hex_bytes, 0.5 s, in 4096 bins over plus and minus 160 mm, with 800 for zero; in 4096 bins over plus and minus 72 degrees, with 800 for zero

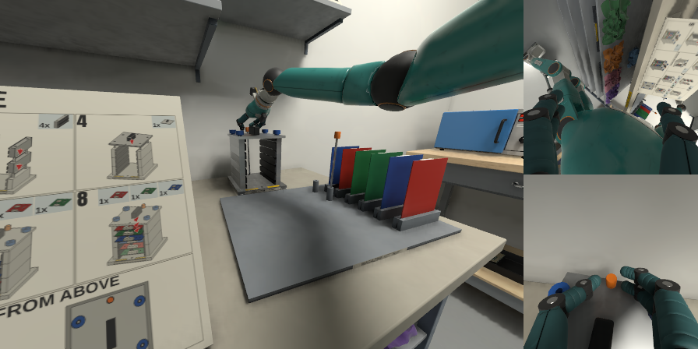R -56 11 725, -40 54 74, 85 -8 53, 27, tips 0 -22 145, 12 21 147, -12 22 147. L -242 143 -363, 21 58 79, -25 -75 62, 126, tips 0 75 145, 12 -74 147, -12 -74 147. Base. Head -46 16. Camera 228, 0 28 96, 100 0 0

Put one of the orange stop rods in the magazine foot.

92D8176FE7F1777823C99800800800800800800800800800800800800800800800000800800800800800800800800800800800800800800
